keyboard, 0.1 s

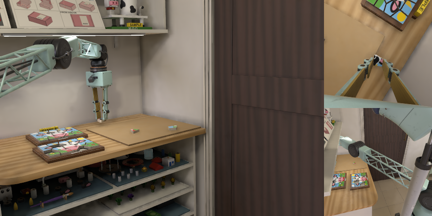R -342 363 1786, 0 100 0, -86 0 51, 36. Base. Camera 425, -1 18 98, 100 3 0

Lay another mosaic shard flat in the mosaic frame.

> d22 r1 s5 q3 x36
